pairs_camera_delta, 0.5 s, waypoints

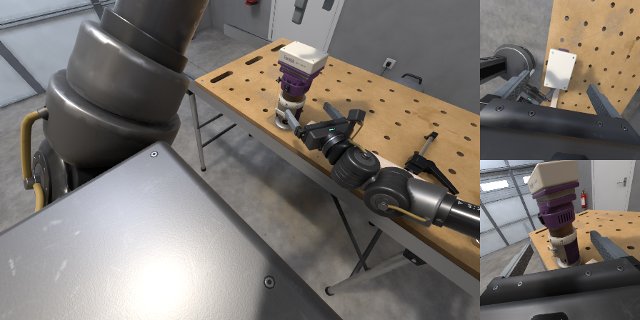R 193 -138 552, -27 -75 60, 96 -22 16, 110. L 166 -338 439, -7 53 84, 72 -56 41, 110. Camera 493, 0 -59 -81

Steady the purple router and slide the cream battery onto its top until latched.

R: position x=+0 y=+0 z=+0 | L: position x=+0 y=+0 z=+2
